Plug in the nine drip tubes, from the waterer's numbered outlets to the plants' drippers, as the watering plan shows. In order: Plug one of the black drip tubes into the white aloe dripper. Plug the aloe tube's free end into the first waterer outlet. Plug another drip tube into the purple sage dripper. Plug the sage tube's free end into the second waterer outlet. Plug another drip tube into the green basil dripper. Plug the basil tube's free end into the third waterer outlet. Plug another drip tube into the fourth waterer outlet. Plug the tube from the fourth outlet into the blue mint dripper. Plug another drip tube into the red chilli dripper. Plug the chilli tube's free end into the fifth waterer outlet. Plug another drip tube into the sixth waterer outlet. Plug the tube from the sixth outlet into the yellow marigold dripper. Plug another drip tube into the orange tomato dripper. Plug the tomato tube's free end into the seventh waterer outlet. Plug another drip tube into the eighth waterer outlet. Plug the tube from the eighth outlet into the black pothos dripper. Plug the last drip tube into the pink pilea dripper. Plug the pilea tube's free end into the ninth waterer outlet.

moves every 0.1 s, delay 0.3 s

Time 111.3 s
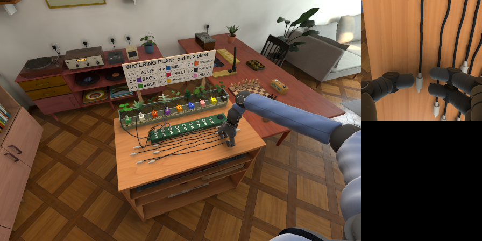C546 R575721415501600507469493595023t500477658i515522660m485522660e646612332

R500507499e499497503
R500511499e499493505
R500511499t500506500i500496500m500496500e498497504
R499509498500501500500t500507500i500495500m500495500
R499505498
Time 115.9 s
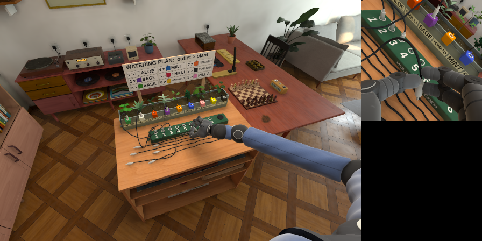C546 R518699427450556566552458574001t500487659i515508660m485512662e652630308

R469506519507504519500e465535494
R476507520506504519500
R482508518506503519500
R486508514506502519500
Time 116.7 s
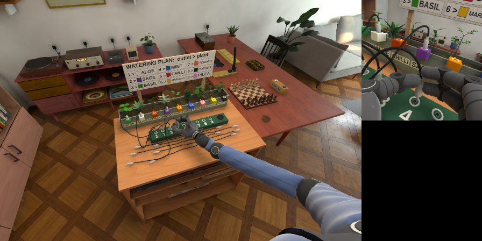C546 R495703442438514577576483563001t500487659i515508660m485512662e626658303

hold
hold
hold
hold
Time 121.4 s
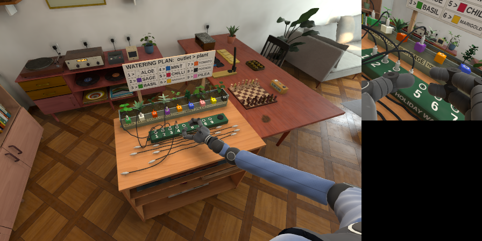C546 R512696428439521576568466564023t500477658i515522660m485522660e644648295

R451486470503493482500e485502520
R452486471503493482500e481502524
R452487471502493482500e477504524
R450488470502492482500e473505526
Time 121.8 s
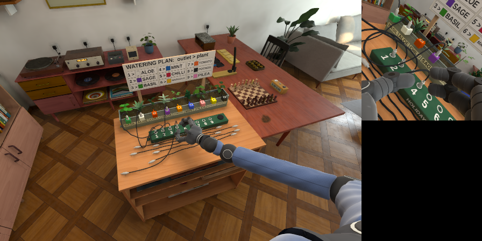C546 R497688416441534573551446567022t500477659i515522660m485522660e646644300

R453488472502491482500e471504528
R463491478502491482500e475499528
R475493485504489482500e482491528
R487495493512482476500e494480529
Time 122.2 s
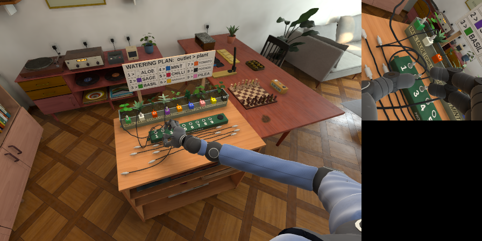C546 R477684403444547568528433569022t500477659i515522660m485522660e635647310

R496498497522475469500e503472529
R500499499527471466500e506469528
R500499499528470466500
R499499499528469466500
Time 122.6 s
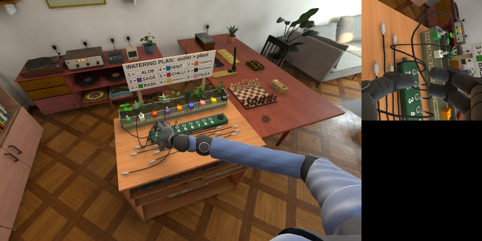C546 R468682398447555564490421560022t500477659i515522660m485522660e628644321

R499499499528470466500e503468525
R500499498528470466500
R500499499528470465500
R499499499528470465500e498469524
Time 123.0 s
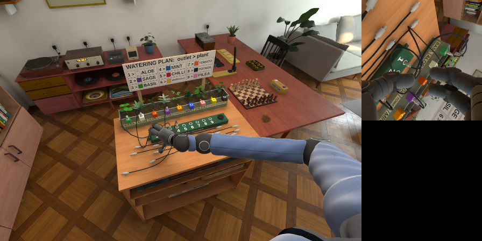C546 R468682398447555564433426508022t500477659i515522660m485522660e629632332

R499498499528470466500
R499499499528470466500
R499499499526472468500e495470520
R499499499516482479500
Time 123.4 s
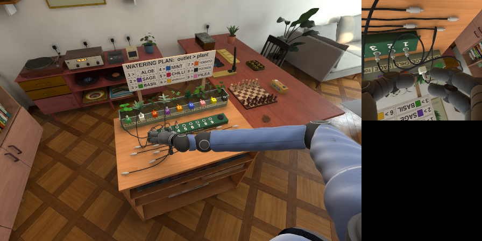C546 R468682398447555564416476451022t500477659i515522660m485522660e628619342

R500499499506494492500
R500499498
hold
R499498499500500500500
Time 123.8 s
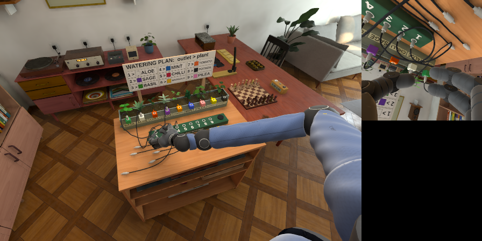C546 R468682398447556564436524427022t500477659i515522660m485522660e626608350

hold
R494500496499498496500
R488501490496495490500e483486517
R479502483494493486500e467478529
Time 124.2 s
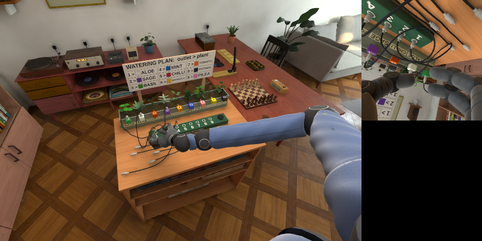C546 R468682398447555564436524427022t500477659i515522660m485522660e626608350

R469504475494493484500e449477537
R463506470494492484500e434483535
R459506467493491483500e427490532
R459507466492491483500e420494527
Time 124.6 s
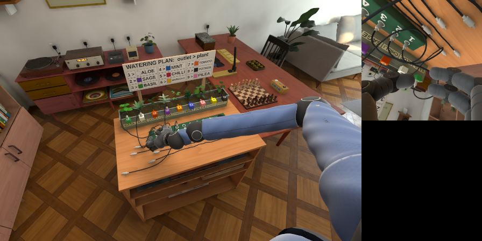C546 R462683393451566557446528421022t500477659i515522660m485522660e619603357

R458508465492491483500e416495523
R457510465491490483500e414494517
R457514465491490484500e417495511
R459519466491490485500
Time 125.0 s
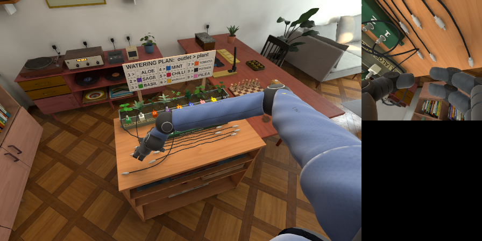C546 R446688379460580545463531412022t500477659i515522660m485522660e591599370

R465528471491489485500
R471537478490488486500
R482543487490488487500
R491542494489488488500
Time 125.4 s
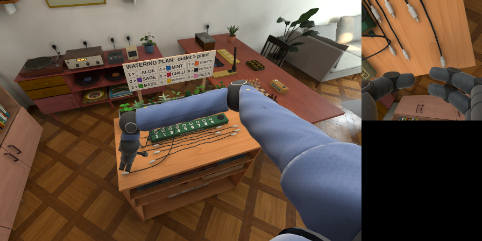C546 R429695364473592529484525405022t500477659i515522660m485522660e558598374

R497535498489488489500
R498528499490489490500e469495496
R499519500492491493500e473486500
R498509500495495496500e480489500
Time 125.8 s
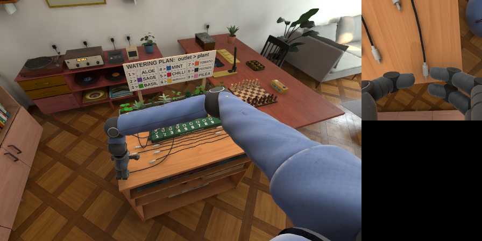C546 R423714359487599510505511401022t500477659i515522660m485522660e538603371

R500503499498498498500e492496500
hold
hold
hold
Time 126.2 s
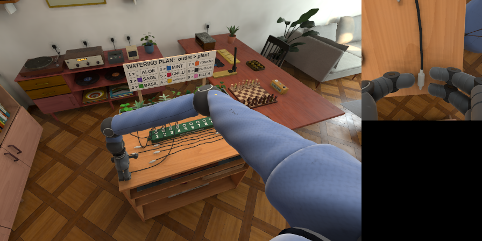C546 R423721359496600499517500401022t500477659i515522660m485522660e528600370

hold
hold
R499500499
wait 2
R500500499
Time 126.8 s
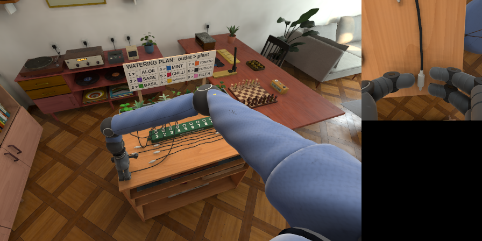C546 R423721359496600499517500401022t500477659i515522660m485522660e527599370

R500504500
R500508500
R500511499
R500513499t500504500i500496500m500496500
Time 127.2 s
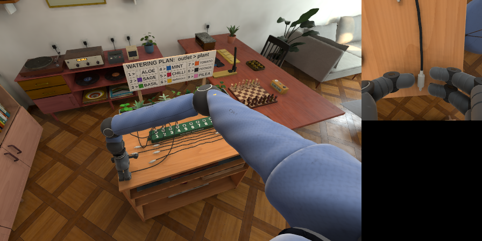C546 R423722359496600499517500401022t500477659i515522660m485522660e527599370

R500511499t500505500m500495500
R500506499i500495500m500495500
R499502499t500504500i500495500m500495500
Rm500495500
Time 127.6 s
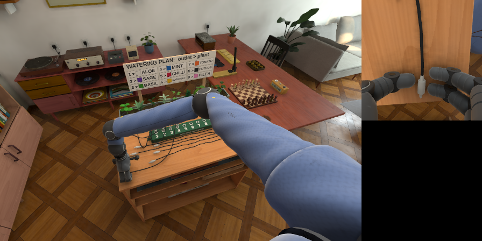C546 R423727359496600499517500401019t500479659i515520660m485520660e527602369

Ri500496501m500495500
Rt500498500i500496501m500499500
Ri500496501m500501500
Ri500496501
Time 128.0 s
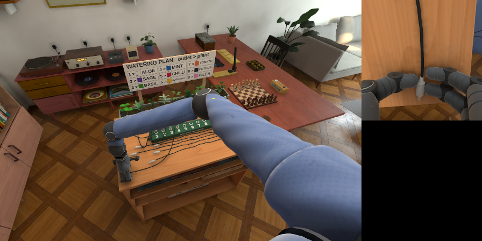C546 R423728360496600499517500401009t500483658i515515659m485515660e527603368

Ri500496501
Ri500496501
Ri500496501
R500501500i500496501
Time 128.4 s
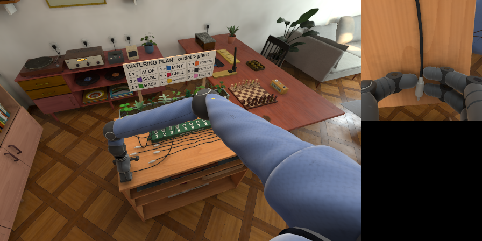C546 R423728359496600499517500401009t500482658i515511659m485514660e527603368

R500498500i500496501
R500495500i500496501
R499489500t500504499i500499499m500497499
R499485499t500510496i500495496m500492497
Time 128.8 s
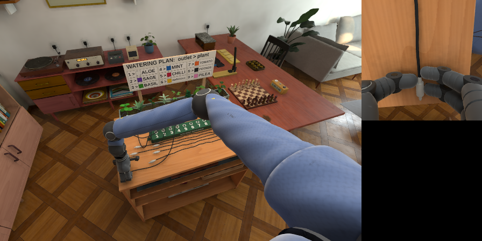C546 R423728359496600499517500401007t500481658i515506659m485515660e527603368

R500489499t500515492i500491493m500488494
Rt500514492i500490494m500488494
Rt500511495i500491496m500491496
Ri500491496
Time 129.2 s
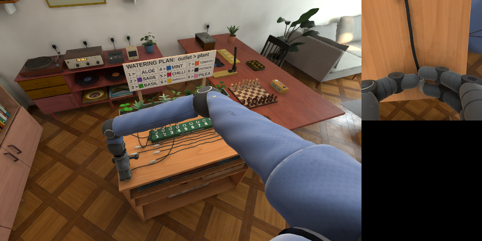C546 R423723359496600499517500401000t500487656i515502658m485510658e527601369

Ri500494496m500495498
Rt500509496m500494498
hold
hold
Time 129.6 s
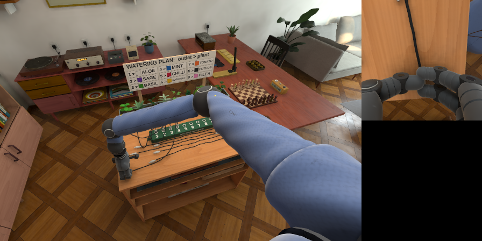C546 R424723360496600499517500401000t500493655i515501658m485504656e528601369

R499497499t500502498i500500498m500500499
R499495499t500491501i500512501m500511502
R499495499t500483503i500517502m500513502
R500496499t500484504i500518503m500514503
R500497499m500511502
hold
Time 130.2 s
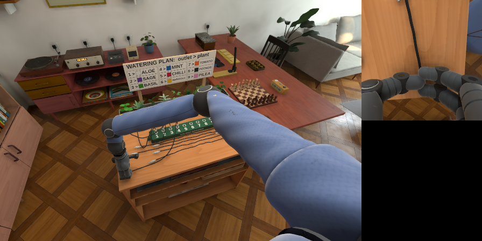C546 R423722359496600499517500401000t500492655i515505657m485506657e528600369

Ri500502500
R499499499
R499500499500499500500t500501500i500499500
R499503499500495500500
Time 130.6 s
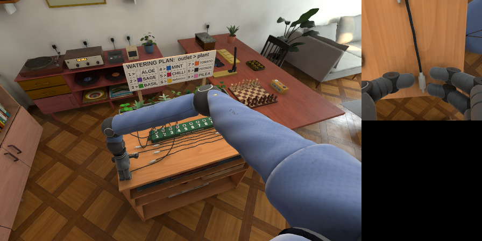C546 R424722359496600499517500401022t500476659i515522660m485521660e528600370

R498507500500490499500
R498510500500488499500
R499512500500489500500
R499509499
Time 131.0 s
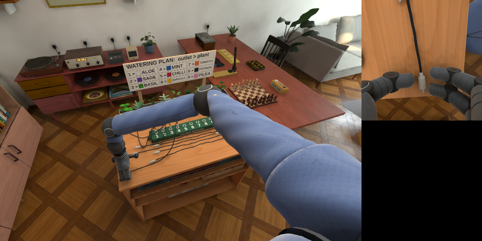C546 R423722360496600499520500402023t500477659i515522660m485522660e527600370

R500505499
R500502499
hold
hold
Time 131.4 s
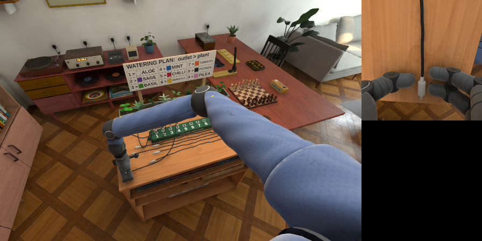C546 R423727360497600498533500406022t500477659i515521660m485522660e526601369

Rt500505500i500495500m500495500
hold
R499501499m500495500
Rt500503500i500496500m500495500
Rt500503500i500496501m500495500
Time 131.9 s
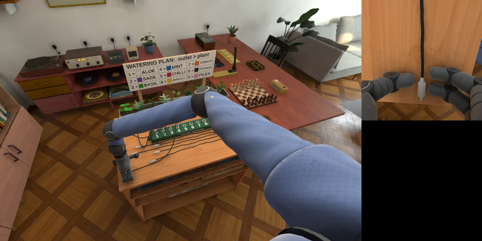C546 R423728360497600499533500406021t500478659i515520660m485521660e525601369

Ri500496501m500495500
Rt500503501i500496501m500495500
Rt500498500i500495500m500500499
Ri500495500m500501499
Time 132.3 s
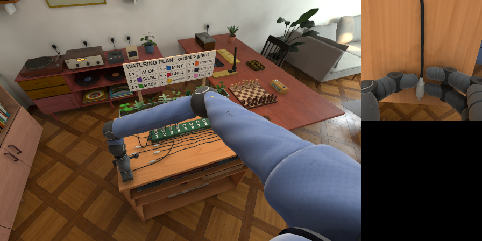C546 R423728360497600499533500406010t500483658i515515659m485515660e525601369

Ri500495500
Ri500496500
R500500499i500496501
Ri500496501
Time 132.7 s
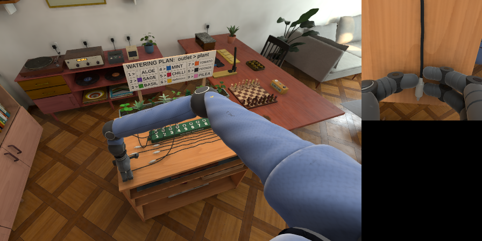C546 R423728360497600499533500406007t500483658i515510660m485514660e525601369

Ri500496501
Rt500507497i500497498m500496498
Rt500513494i500494495m500491496
Rt500517491i500490493m500487494
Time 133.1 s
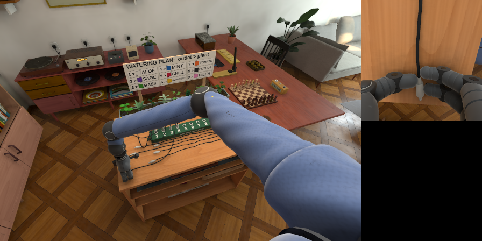C546 R423728360497600499533500406006t500482658i515506660m485514660e525601369

hold
Rt500511495i500492496m500490496
Rt500509495i500493496m500491496
Rt500510495i500492496m500490496
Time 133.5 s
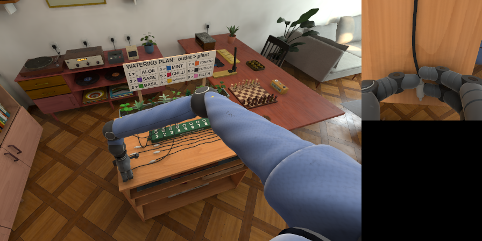C546 R423728360497600499533500406000t500486657i515504659m485513659e525601369

Rt500512493i500491495m500489495
Rt500511495i500492496m500490496
Rt500512493i500491495m500489495
Rt500514492i500489494m500487494
Ri500488493
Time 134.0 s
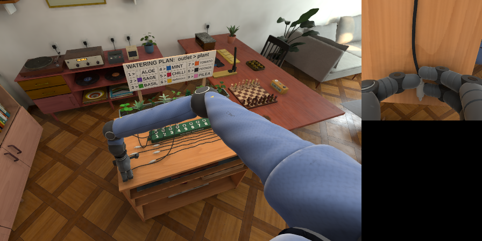C546 R423728360497600499533500406000t500486658i515504659m485513659e525601369

hold
R499499499t500515491
R499496499
R499491499t500513492i500490494
R499486499t500510495i500492496m500490496
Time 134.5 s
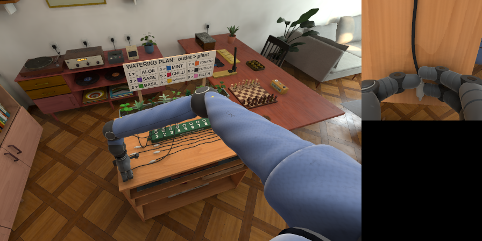C546 R423728360497600499533500406000t500486658i515504659m485512660e525601369

R499487499t500507496i500495497m500493497
R499492499
hold
Ri500494497
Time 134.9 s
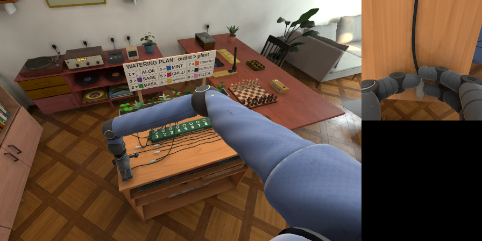C546 R423725360497600499533500406000t500486658i515504660m485512660e526599369

hold
R500496499501501501500
R500490499503504502500
R502480500505509505500
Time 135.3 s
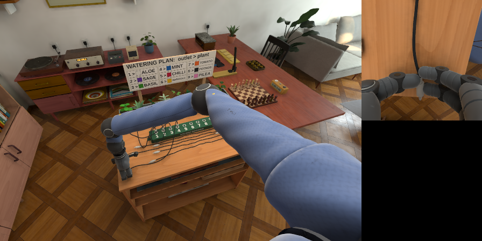C546 R423723360497600499533500406000t500486659i515504660m485513660e526598370

R505469500506513507500
R515464506507515509500t500508495i500494496m500492496
R527465514507515510500e553487511
R537471522506515510500t500510494i500492495m500491495e565490509
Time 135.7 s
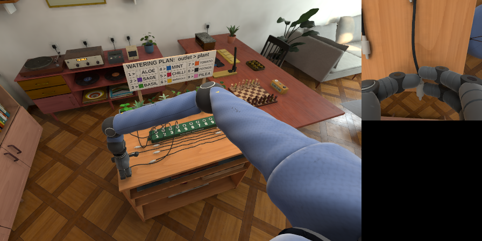C546 R424717360492600504524506403000t500486659i515504660m485513660e530597371

R542476526505516511500t500511494i500491495m500489495e572493505
R544481526505516512500t500510495i500493496m500491496
R545483526505515512500t500511494i500491495m500490495
R544484526504514512500t500510494i500493495
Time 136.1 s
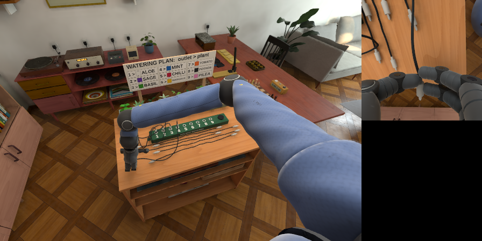C546 R435704368480596517500517402000t500486659i515504660m485513660e551592376

R544485526504514513500t500512493i500491495m500489495
R544486527504514513500t500513492i500490494m500488494e579502479
R545487527504514514500t500514491i500489493m500487493
R545486527503513515500t500516490i500488492m500486492
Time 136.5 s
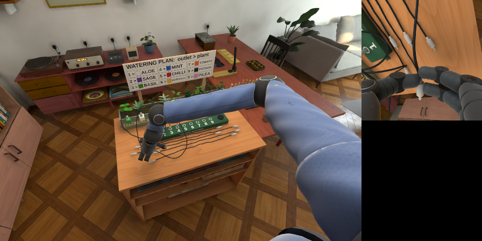C547 R454696380468590529475521406000t500486659i515504660m485512661e582592374

R545487526503513515500
R545487527502513515500e568503461
R544487528502512516500e564501459
R544487528502511517500e560500457
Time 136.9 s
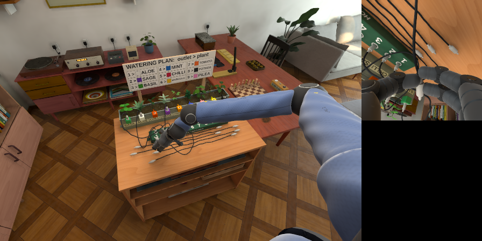C546 R473690393458581540452518414000t500486659i515503660m485512660e614593363

R544487527502511517500
R544487527502511517500
R544487528501510518500
R539489524501509518500e534501464
